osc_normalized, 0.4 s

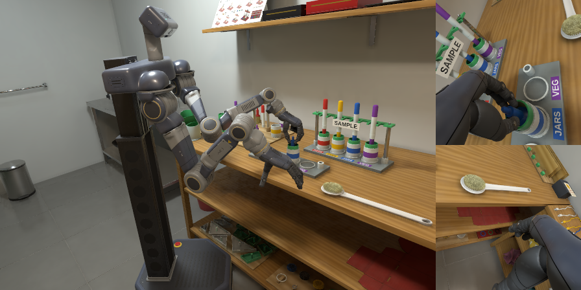R 481 -321 130, 0 0 -100, 100 0 0, 96, tips 15 -12 123, 21 106 124, 4 106 125, -13 107 122, -28 104 102. L 587 86 122, 1 -1 -100, -97 25 -1, 13, tips 15 -32 124, 24 -59 126, 6 -60 126, -10 -43 56, -22 -42 51. Base. Camera 389 -1161 602, -11 93 -36, 99 8 -9

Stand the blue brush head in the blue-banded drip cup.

[0.000, 0.000, 0.000, 0.000, 0.000, 0.000, -1.00, 0.000, 0.000, 0.000, 0.000, 0.000, 0.000, 0.000, 0.000, 0.000, 0.000, 0.000, 0.000, 0.000, 0.000, 0.000, 0.001, -0.003, 0.083, 0.000, 0.000, 0.000, 0.15, -0.001, 0.109, 0.001, 0.001, -0.107, 0.001, 0.002, -0.101, 0.001, 0.000, 0.016, 0.025, 0.003, 0.017, 0.018, 0.000, 0.000, 0.000]
